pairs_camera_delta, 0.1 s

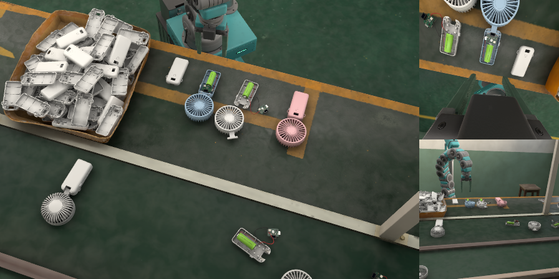R 6 -259 1358, 2 46 89, -98 -15 10, 62. Camera 1922, -1 -46 -89

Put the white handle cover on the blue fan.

position x=-46 y=+7 z=+0 rotation rx=+0.3 ry=+1.9 rz=+4.7
